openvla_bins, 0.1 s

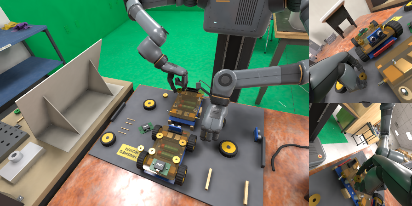R 113 -61 754, 18 88 44, 97 -7 -24, 10, tips 16 26 123, 25 61 125, 6 45 65, -13 42 59. L 201 126 657, 10 73 67, 43 -64 64, 12, tips 16 -24 124, 25 -60 126, 6 -44 75, -13 -41 66. Camera 595, -12 -71 -69

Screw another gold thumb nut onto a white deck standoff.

128 128 128 128 128 128 0 128 128 128 128 128 128 128 128 128 128 128 128 128 127 127 128 128 128 0 129 125 127 128 131 127 128 128 128 128 128 128
